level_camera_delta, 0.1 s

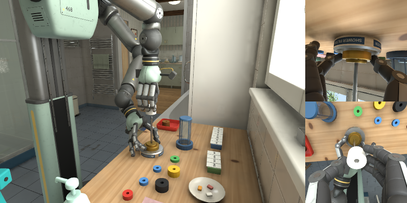R -7 188 657, 0 100 0, -39 0 -92, 34, tips 0 -26 145, 23 22 146, 0 26 147, -23 23 146. L -11 350 668, 53 62 -58, 74 0 67, 52, tips 0 37 144, 23 -78 145, 0 -33 146, -23 -78 145. Base. Camera 385, 0 25 97, 100 0 0

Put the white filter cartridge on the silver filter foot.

R502501507500498500484t500512497i500496499m500491498r500496499 L499503501501500500485t500468490i500500500m500545481r500500500 B500500500
